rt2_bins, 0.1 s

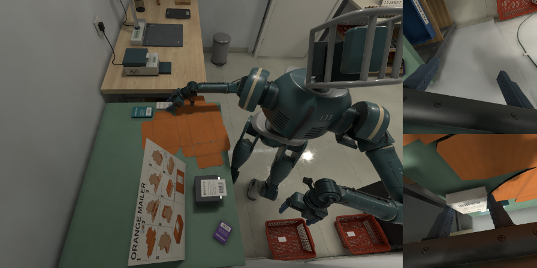R 28 -674 22, 33 -65 -68, 89 46 -1, 54. L 399 128 130, 24 1 -97, 0 100 1, 98. Base. Camera 678 -204 901, -51 -18 -84, -41 91 5

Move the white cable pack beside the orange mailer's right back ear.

0 128 128 128 128 128 128 97 128 128 128 128 128 128 32 128 128 128
